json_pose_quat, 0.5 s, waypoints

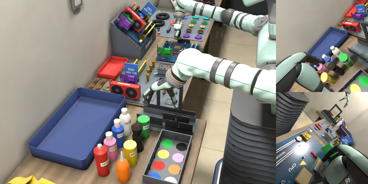R 562 -416 74, 0 2 -100, 3 100 2, 21, tips 14 16 91, 14 61 92, 6 38 53. L 425 407 234, -6 0 -100, -100 -1 6, 81, tips 13 10 103, 18 -89 104, 3 -90 105. Base. Camera 216 1151 841, 30 -76 -58, -94 -34 -4
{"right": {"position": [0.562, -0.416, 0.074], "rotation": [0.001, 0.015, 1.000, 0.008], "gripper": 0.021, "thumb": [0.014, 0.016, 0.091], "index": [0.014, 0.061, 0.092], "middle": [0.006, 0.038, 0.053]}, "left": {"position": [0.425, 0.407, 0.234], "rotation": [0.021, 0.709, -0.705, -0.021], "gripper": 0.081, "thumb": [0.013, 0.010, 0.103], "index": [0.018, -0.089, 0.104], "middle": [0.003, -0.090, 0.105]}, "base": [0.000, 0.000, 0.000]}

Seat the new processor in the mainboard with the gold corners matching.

{"right": {"position": [0.562, -0.425, 0.019], "rotation": [-0.002, -0.002, 1.000, 0.001], "gripper": 0.006, "thumb": [0.013, 0.025, 0.088], "index": [0.015, 0.052, 0.089]}}
